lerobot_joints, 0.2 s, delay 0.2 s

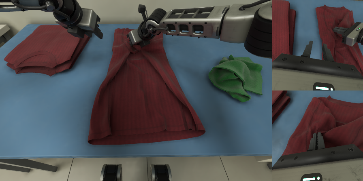R joints 92 12 -109 62 -98 31 26, 667 16 830, 59 41 -70, 57 -82 0, 3. L joints 113 45 -111 106 -107 54 54, 561 154 926, 62 -17 -77, -27 -96 0, 34. Torso joints 290. Base. Head 0 52. Camera 115 0 1156, 62 0 -79, 0 -100 0
{"right_j1.pos": 92.1, "right_j2.pos": 11.7, "right_j3.pos": -109.0, "right_j4.pos": 61.9, "right_j5.pos": -98.0, "right_j6.pos": 31.2, "right_j7.pos": 25.9, "right_grip.pos": 3, "left_j1.pos": 113.0, "left_j2.pos": 44.6, "left_j3.pos": -111.4, "left_j4.pos": 105.6, "left_j5.pos": -107.4, "left_j6.pos": 53.6, "left_j7.pos": 53.9, "left_grip.pos": 31, "t1.pos": 290.1, "forward.pos": 0.0, "left.pos": 0.0, "turn_left.pos": 0.0, "pan.pos": 0.1, "tilt.pos": 51.9}

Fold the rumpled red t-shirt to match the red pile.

{"right_j1.pos": 92.1, "right_j2.pos": 11.6, "right_j3.pos": -109.0, "right_j4.pos": 61.8, "right_j5.pos": -98.0, "right_j6.pos": 31.2, "right_j7.pos": 26.0, "right_grip.pos": 17, "left_j1.pos": 113.0, "left_j2.pos": 44.6, "left_j3.pos": -111.4, "left_j4.pos": 105.6, "left_j5.pos": -107.3, "left_j6.pos": 53.6, "left_j7.pos": 53.9, "left_grip.pos": 31, "t1.pos": 290.1, "forward.pos": 0.0, "left.pos": 0.0, "turn_left.pos": 0.0, "pan.pos": 0.1, "tilt.pos": 51.9}
